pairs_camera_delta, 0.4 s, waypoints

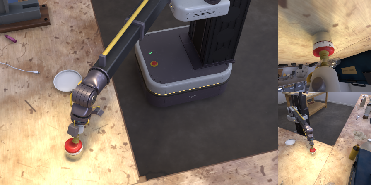R -224 179 1373, -23 87 44, 87 39 -31, 40. Camera 1266, 0 -59 -80

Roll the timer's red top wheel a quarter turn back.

position x=-6 y=+8 z=+8 rotation rx=+1.2 ry=-9.9 rz=-8.6
